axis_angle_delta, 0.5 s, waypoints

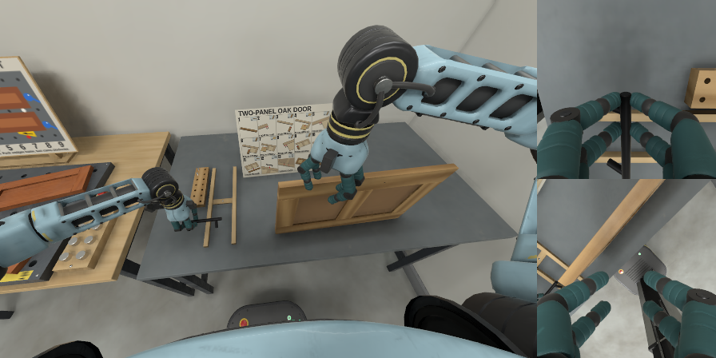R 339 -148 365, 0 -1 -100, -70 -71 1, 35, tips 18 -26 131, 19 26 131, -19 26 131, -19 -26 131. L 435 239 80, 1 1 -100, 100 1 1, 5, tips 19 10 130, 19 -12 131, -19 -11 131, -19 10 130. Base. Camera 130 -7 665, 62 -7 -78, -10 -99 0

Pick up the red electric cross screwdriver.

right position: 0.0 0.0 0.0; rotation: -1.00 0.00 -0.04 0.3; thumb: 0.0 -0.1 0.0; index: 0.0 0.0 0.0; middle: 0.0 0.1 0.0; ring: 0.0 -0.1 0.0
left position: 0.0 0.0 1.6; rotation: -0.19 0.10 -0.98 0.6; gripper: 0.1; thumb: 0.0 -2.5 -1.5; index: 0.0 3.8 -2.8; middle: 0.0 3.8 -2.8; ring: 0.0 -3.6 -2.7
base: 0.0 0.0 0.0
